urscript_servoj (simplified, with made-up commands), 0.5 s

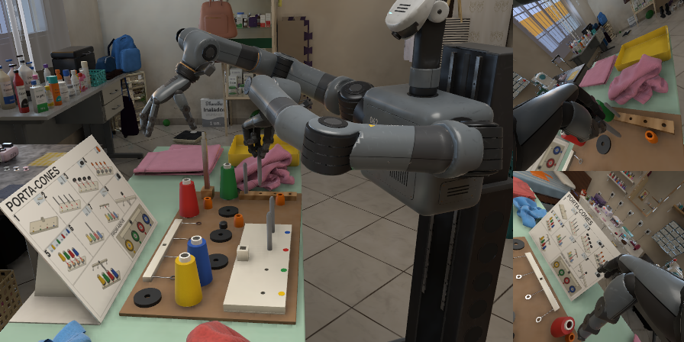R joints 72 88 -48 92 -93 75 -156, 595 -296 279, -1 0 -100, 100 0 -1, 96, tips 17 -13 122, 29 106 123, 6 107 125, -18 107 121. L joints 96 16 -66 90 -103 59 -152, 354 -283 183, 3 -7 -100, -35 93 -7, 2, tips 17 -39 123, 25 -58 124, 6 -56 124, -13 -42 57. Torso joints 553. Camera 749 888 623, -29 -88 -37, -95 32 -3
right: servoj([1.2629, 1.5293, -0.8368, 1.6060, -1.6248, 1.3170, -2.7199])
right: rq_move(0)
right: set_thumb([0.017, -0.013, 0.122])
right: set_index([0.029, 0.106, 0.123])
right: set_middle([0.006, 0.107, 0.125])
right: set_ring([-0.018, 0.107, 0.121])
left: servoj([1.6783, 0.2813, -1.1601, 1.5698, -1.7921, 1.0244, -2.6527])
left: rq_move(250)
left: set_thumb([0.017, -0.039, 0.123])
left: set_index([0.025, -0.058, 0.124])
left: set_middle([0.006, -0.056, 0.124])
left: set_ring([-0.013, -0.042, 0.057])
set_torso([0.553])

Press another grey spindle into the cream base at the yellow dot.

right: servoj([1.2535, 1.5161, -0.8437, 1.5967, -1.6406, 1.2972, -2.7202])
left: servoj([1.5845, 0.6515, -1.1578, 1.8888, -1.8334, 1.0697, -2.4895])
left: rq_move(254)
left: set_thumb([0.018, -0.051, 0.118])
left: set_index([0.024, -0.052, 0.122])
left: set_middle([0.006, -0.049, 0.121])
left: set_ring([-0.013, -0.041, 0.057])
